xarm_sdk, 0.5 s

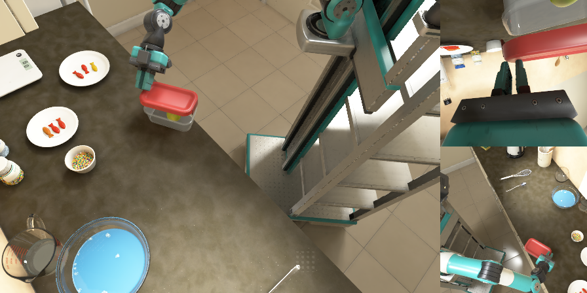R 791 163 1038, 16 81 -57, -97 23 6, 11. Camera 582 713 1696, -4 -49 -87, -99 -6 8
arm.set_servo_cartesian([791.5, 162.7, 1038.2, 174.1, 55.3, -108.5])
arm.set_gripper_position(97)

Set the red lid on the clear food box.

arm.set_servo_cartesian([792.5, 161.8, 1009.7, 174.0, 55.2, -108.5])
arm.set_gripper_position(0)
